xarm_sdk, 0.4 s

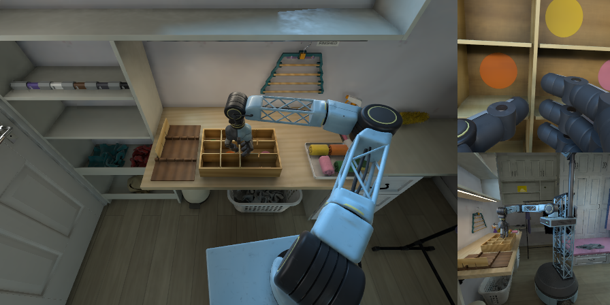R 651 46 93, 6 -10 -99, -14 -99 9, 10, tips 0 -18 175, 30 16 178, 0 16 178, -30 16 178. Base. Camera 15 192 877, 62 -9 -78, -14 -99 0
arm.set_servo_cartesian([651.1, 45.7, 93.0, 174.8, -4.4, -7.9])
arm.set_gripper_position(57)
arm.move_thumb(0.0, -17.6, 175.3)
arm.move_index(30.3, 16.0, 177.9)
arm.move_middle(0.0, 15.8, 177.9)
arm.move_ring(-30.3, 15.9, 177.7)
base.move(0.0, 0.0, 0.0)

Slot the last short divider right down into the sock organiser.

arm.set_servo_cartesian([671.6, 104.1, 134.1, 180.4, -15.7, -9.0])
arm.set_gripper_position(54)
arm.move_thumb(0.0, -17.4, 175.9)
arm.move_index(30.3, 15.8, 177.7)
arm.move_middle(0.0, 15.7, 177.7)
arm.move_ring(-30.3, 15.3, 178.4)
